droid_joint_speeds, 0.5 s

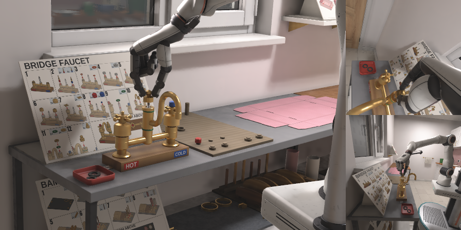R joints -27 8 101 18 51 -67, 536 352 205, 0 1 -100, 46 89 0, 4, tips 18 48 176, 23 83 178, 9 64 91, -14 61 81, -31 59 74. Torso joints 407. Base. Camera -927 921 559, 88 -39 -26, -39 -92 4

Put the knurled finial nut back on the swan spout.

[-0.01, 0.00, 0.01, 0.01, -0.02, 0.00, 1.00, 0.000, 0.000, 0.000, 0.000, 0.000, 0.000, 0.000, 0.000, 0.000, 0.000, 0.000, 0.000, 0.000, 0.000, 0.000, 0.000, 0.000, 0.000, 0.000]
